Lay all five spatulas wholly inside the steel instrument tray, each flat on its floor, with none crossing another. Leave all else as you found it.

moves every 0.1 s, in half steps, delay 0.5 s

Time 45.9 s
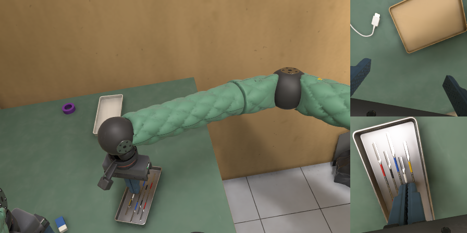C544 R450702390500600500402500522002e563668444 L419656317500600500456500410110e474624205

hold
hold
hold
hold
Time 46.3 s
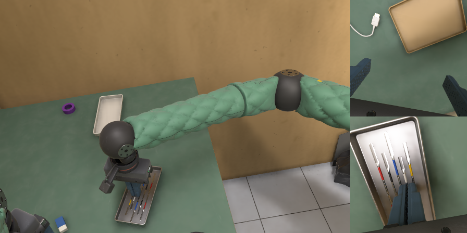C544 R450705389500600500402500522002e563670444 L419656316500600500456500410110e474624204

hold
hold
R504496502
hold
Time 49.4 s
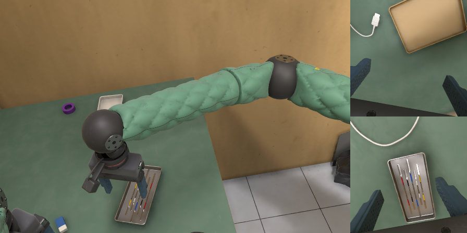C544 R450682375500600500402500522079e556653439 L419656316500600500456500410110e474624205

done
